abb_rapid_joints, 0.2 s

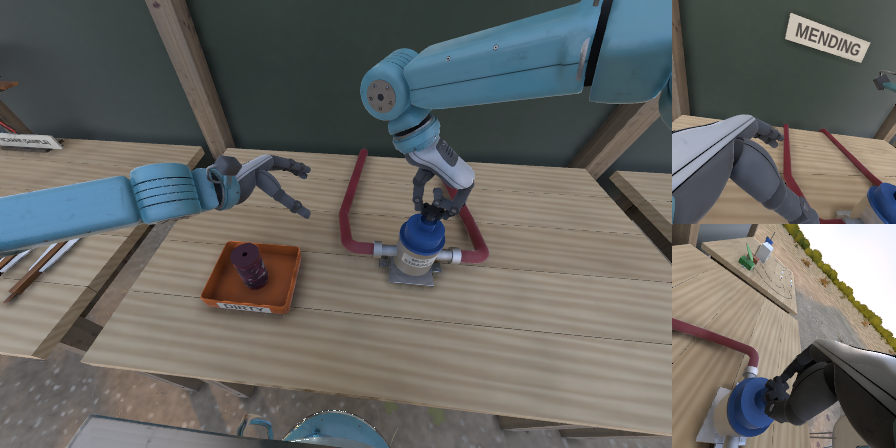R joints 123 4 -124 77 118 -105 170, 485 -131 198, -1 0 -100, -36 -93 1, 18, tips 15 23 125, 15 70 126, 7 43 73. L joints 74 62 -77 128 32 -39 118, 505 109 202, 17 -80 -57, -98 -20 -1, 96, tips 15 12 123, 21 -106 124, 4 -106 126. Torso joints 290. Base. Camera 152 9 522, 65 7 -76, 11 -99 0
T_ROB_R: MoveAbsJ [123.0,4.5,-124.0,77.2,117.6,-104.8,170.0], vmax, fine, tool0;
T_ROB_R: g_MoveTo 18.2;
T_ROB_R: Set_thumb [14.7,23.2,124.7];
T_ROB_R: Set_index [15.4,69.6,125.7];
T_ROB_R: Set_middle [6.7,43.3,72.7];
T_ROB_L: MoveAbsJ [74.3,61.8,-77.3,128.1,32.3,-39.2,117.8], vmax, fine, tool0;
T_ROB_L: g_MoveTo 96.0;
T_ROB_L: Set_thumb [14.9,12.1,122.7];
T_ROB_L: Set_index [21.4,-105.8,124.1];
T_ROB_L: Set_middle [3.6,-105.8,125.8];
Set_torso [290.1];
Set_base [0.0,0.0,0.0];

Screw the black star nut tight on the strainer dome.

T_ROB_R: MoveAbsJ [123.3,4.8,-123.9,78.7,116.3,-104.2,168.6], vmax, fine, tool0;
T_ROB_R: g_MoveTo 20.7;
T_ROB_R: Set_thumb [14.7,21.2,124.7];
T_ROB_R: Set_index [15.4,71.6,125.7];
T_ROB_R: Set_middle [6.6,43.4,72.4];
T_ROB_L: Set_thumb [14.9,12.6,123.5];
T_ROB_L: Set_index [21.3,-105.9,124.7];
T_ROB_L: Set_middle [3.7,-105.3,125.8];
Set_base [-0.1,0.1,0.0];
